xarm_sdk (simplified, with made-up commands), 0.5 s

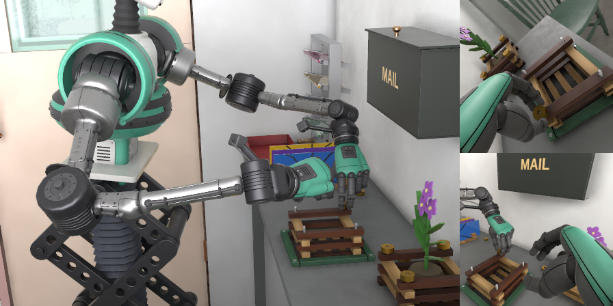R 455 -297 212, 7 70 -71, 84 34 43, 32, tips 15 23 125, 24 71 126, 6 70 125, -10 40 66, -22 39 59. L 548 -50 88, 0 0 -100, -8 100 0, 19, tips 15 -29 124, 24 -64 125, 6 -63 125, -10 -41 57, -22 -42 51. Base. Camera 402 -1432 641, -8 95 -29, 100 8 -4
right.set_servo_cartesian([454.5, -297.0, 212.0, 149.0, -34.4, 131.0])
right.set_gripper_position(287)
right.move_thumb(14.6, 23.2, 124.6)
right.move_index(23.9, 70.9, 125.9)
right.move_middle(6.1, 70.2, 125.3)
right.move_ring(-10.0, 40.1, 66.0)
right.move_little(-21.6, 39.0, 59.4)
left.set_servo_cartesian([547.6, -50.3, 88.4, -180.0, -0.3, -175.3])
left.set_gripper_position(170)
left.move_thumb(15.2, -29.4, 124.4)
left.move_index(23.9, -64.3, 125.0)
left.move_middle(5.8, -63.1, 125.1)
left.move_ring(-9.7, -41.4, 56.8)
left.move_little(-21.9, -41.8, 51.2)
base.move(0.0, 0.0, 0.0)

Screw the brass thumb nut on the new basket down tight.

right.set_servo_cartesian([454.2, -296.7, 212.3, 149.0, -34.4, 131.0])
right.set_gripper_position(288)
right.move_thumb(14.8, 23.2, 124.6)
right.move_index(23.9, 71.1, 125.9)
right.move_middle(6.0, 69.8, 125.3)
right.move_ring(-10.0, 40.0, 65.3)
right.move_little(-21.3, 38.9, 59.5)
left.set_servo_cartesian([547.2, -50.6, 88.0, -180.7, 0.1, -135.4])
left.set_gripper_position(229)
left.move_thumb(15.1, -27.2, 124.4)
left.move_index(23.7, -67.2, 125.0)
left.move_middle(5.8, -67.2, 125.1)
left.move_ring(-9.9, -40.9, 57.2)
left.move_little(-21.8, -40.7, 52.3)
base.move(0.0, -0.1, 0.0)
